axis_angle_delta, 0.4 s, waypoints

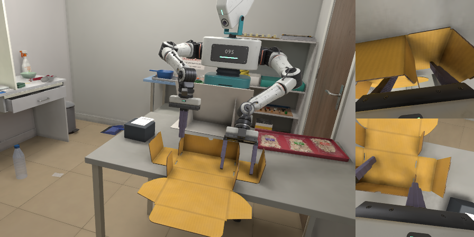R 629 -122 96, 15 1 -99, 1 -100 0, 0. L 701 129 19, 65 0 -76, 0 100 0, 104. Base. Camera 1628 119 531, -91 -24 -33, -28 96 6

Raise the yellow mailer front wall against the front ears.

right position: 1.3 -0.1 -1.2; rotation: -0.90 0.43 -0.02 0.5; gripper: 0.0
left position: -0.2 0.2 -2.3; rotation: 0.19 -0.87 0.46 1.6; gripper: 10.5
base: 0.0 0.0 0.0
